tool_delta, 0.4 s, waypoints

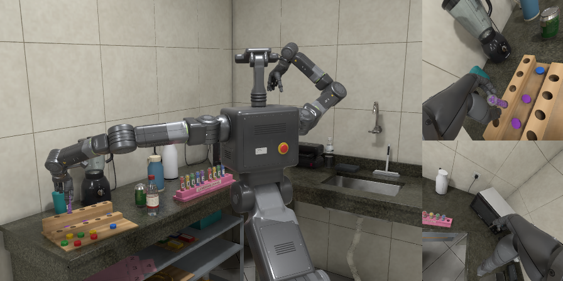R 336 141 2077, 0 100 0, -40 0 92, 96, tips 15 -12 123, 21 106 124, 4 106 125, -13 107 122, -28 104 102. L -613 558 1574, 0 100 0, 22 -1 -98, 34, tips 14 -22 125, 23 -71 125, 6 -71 125, -10 -40 66, -21 -39 59. Base. Camera 681, 0 19 98, 100 1 0

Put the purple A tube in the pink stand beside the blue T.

R500500500500500500500 L500500502500500500490t501494500i500504500m500505500r500500500l500500500 B500500500
